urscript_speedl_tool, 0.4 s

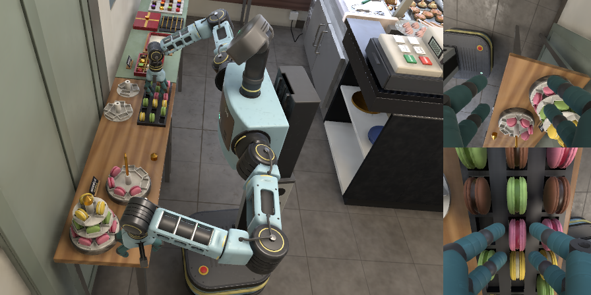R -182 1149 1406, 0 100 0, 100 0 -1, 25, tips 18 -20 131, 19 21 131, -19 21 131, -19 -20 131. L -119 961 510, -6 98 20, -96 0 -28, 63, tips 19 40 131, 19 -40 131, -19 -40 131, -19 40 131. Base. Camera 1203, 8 73 68, 99 -11 0

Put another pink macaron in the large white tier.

speedl(in_tool([0.001, -0.001, 0.030, 0.00, 0.00, 0.00]), a=5) # right
rq_move(199) # right
set_thumb([0.000, 0.000, 0.000]) # right
set_index([0.000, 0.000, 0.000]) # right
set_middle([0.000, 0.000, 0.000]) # right
set_ring([0.000, 0.000, 0.000]) # right
speedl(in_tool([0.000, 0.000, 0.000, 0.00, 0.00, 0.00]), a=5) # left
rq_move(110) # left
set_thumb([0.000, 0.000, 0.000]) # left
set_index([0.000, 0.000, 0.000]) # left
set_middle([0.000, 0.000, 0.000]) # left
set_ring([0.000, 0.000, 0.000]) # left
set_base([0.000, 0.000, 0.000])
